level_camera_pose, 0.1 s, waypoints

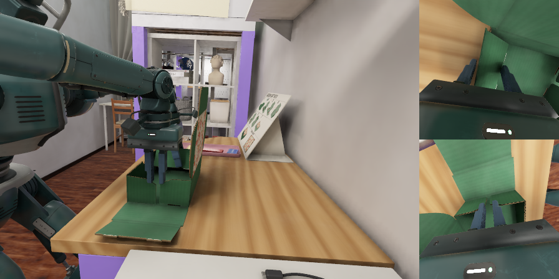R -113 211 498, 1 100 1, -99 1 10, 16. L -83 238 708, 26 96 -4, -6 -3 -100, 55. Base. Camera 285, 1 23 97, 100 -5 0
R472553374501600501401501510016 L479560427526596496494497400055 B500500500

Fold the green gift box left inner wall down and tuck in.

R472555374500600501400500510019 L480561427533594502495504400055
